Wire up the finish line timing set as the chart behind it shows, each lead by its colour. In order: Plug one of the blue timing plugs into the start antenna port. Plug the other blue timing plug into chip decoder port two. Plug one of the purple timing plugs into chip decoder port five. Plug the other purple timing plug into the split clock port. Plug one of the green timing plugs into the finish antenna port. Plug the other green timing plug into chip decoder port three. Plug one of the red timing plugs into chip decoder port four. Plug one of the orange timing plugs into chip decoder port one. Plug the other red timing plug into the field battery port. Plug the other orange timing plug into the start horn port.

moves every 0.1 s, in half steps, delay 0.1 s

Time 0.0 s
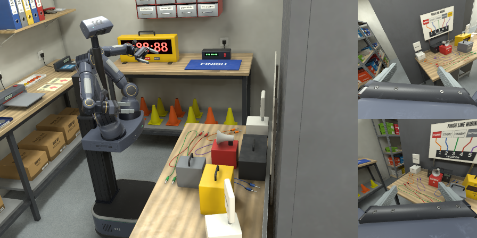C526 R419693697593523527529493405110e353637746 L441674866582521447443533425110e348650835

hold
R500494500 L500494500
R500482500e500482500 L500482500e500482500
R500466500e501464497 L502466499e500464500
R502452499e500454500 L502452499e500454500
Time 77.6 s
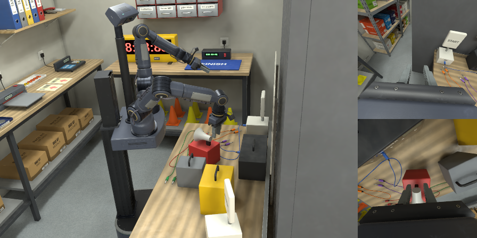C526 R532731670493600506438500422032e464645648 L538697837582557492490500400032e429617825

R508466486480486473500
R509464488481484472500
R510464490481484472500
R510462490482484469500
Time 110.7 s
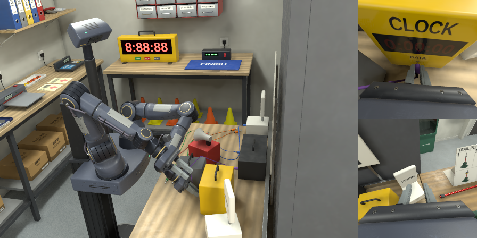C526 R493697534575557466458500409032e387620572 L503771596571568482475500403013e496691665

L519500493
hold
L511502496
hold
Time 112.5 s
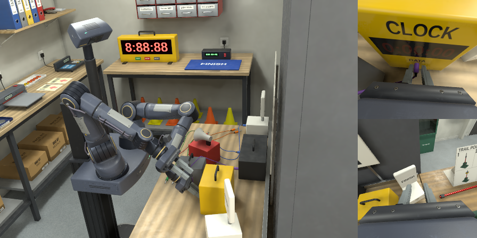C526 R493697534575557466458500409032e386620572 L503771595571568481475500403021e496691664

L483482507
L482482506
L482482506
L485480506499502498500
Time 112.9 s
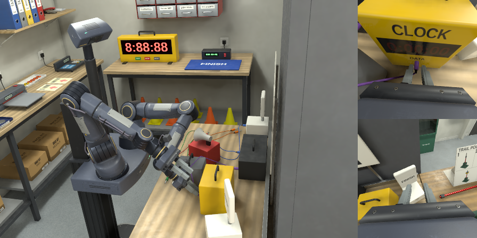C526 R493697534575557466458500409032e386620572 L500767596571568481475500403021e495689664

L482476506
L478470506500506500511
L472458507500512500500
L467450507499518498500
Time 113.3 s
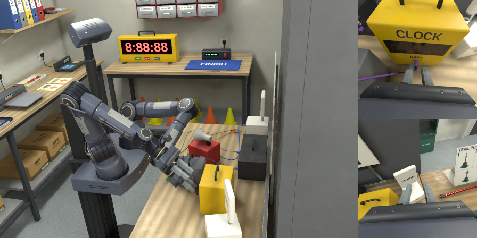C526 R493697534575557466458500409032e386620572 L496761597570568478470500405029e495684666

L466448506498524497500
L468454505500530496500
L472464504500532496500
L474472503499532498500
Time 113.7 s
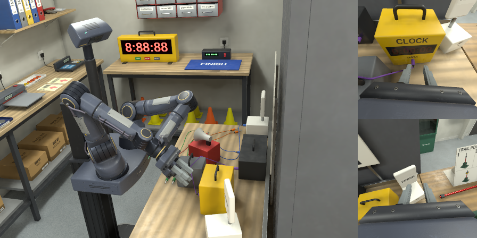C526 R493697534575557466458500409032e386620572 L489752598566565463451500413032e495676671

L473478502499532498500
L471482503498534497500
L471484503496536498500
L470486504496536498500
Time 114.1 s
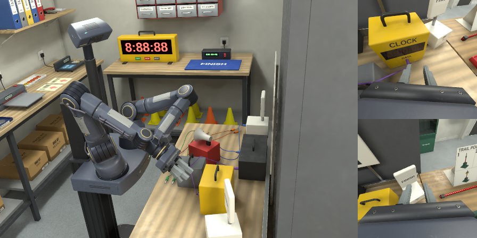C526 R493697534575557466458500409032e386620572 L484748598556564447432500427032e496671679

L467488503496538498500e508494546
L467490503496538498500e507496549
L470490504496538498500e506494550
L468492505496540498500e503494549
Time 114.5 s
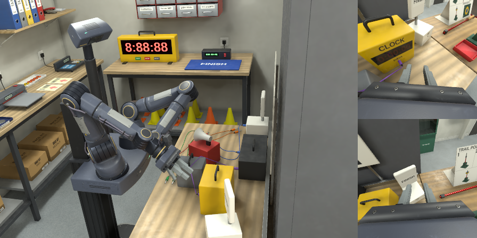C526 R493697534575557466458500409032e386620572 L477745598541561432414500448032e497670688

L465494504497540499500e503496549
L465496504497538499500e504498546
L466496506496538498500e502500543
L469496506495536499500
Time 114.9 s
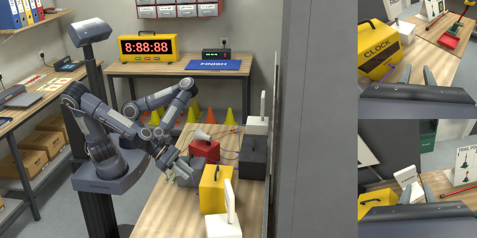C526 R493697534575557466458500409032e387619572 L470745599521559422403501474032e498669698

L475496505496530500500
L479498503498524501500
L481498504498520501500
L483498503497518499500
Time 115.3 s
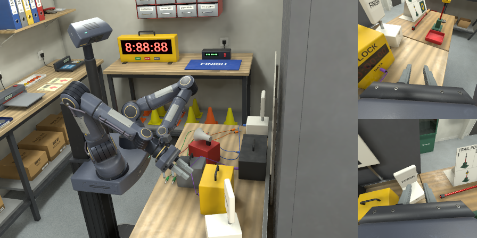C526 R493697534575557466458500409032e387619572 L466744599506558418400500493032e498669703

L490498503499512498500
hold
hold
L497500502
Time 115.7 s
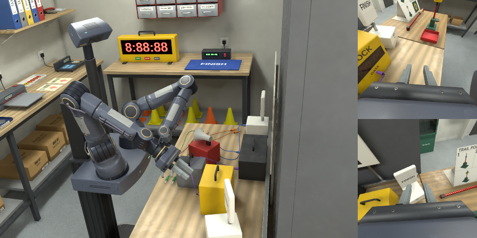C526 R493697534575557466458500409032e387619572 L465744600502557418400501498032e498669704

B500499500
B497492500
B492479500
L495498496500500500500 B486465500
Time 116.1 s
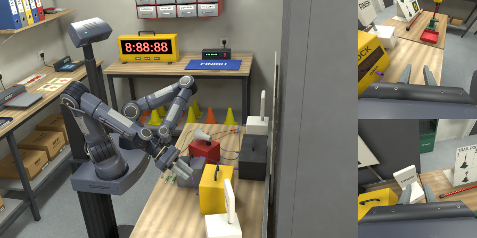C526 R492696532574557466458500409032e384619569 L463744597502557418400500498032e495669701

L494498494 B481454500
B478447500
B478446500
B479449500
